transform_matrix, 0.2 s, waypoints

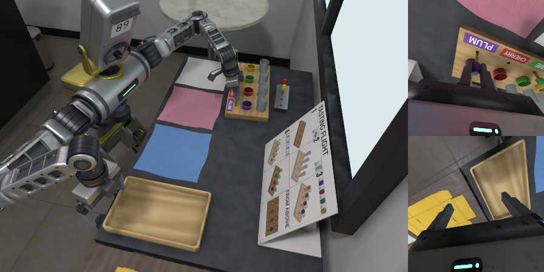R 305 -381 982, 0 0 -100, 0 100 0, 110. L 411 335 865, 27 11 -96, -39 92 0, 19. Base. Camera 697 -627 1665, -28 62 -73, 90 43 1
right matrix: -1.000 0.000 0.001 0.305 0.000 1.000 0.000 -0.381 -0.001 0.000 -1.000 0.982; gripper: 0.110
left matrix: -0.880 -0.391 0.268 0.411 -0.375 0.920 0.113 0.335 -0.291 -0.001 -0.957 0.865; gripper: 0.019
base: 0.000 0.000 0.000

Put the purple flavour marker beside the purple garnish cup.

left matrix: -0.880 -0.391 0.268 0.411 -0.375 0.920 0.113 0.335 -0.291 -0.001 -0.957 0.861; gripper: 0.000
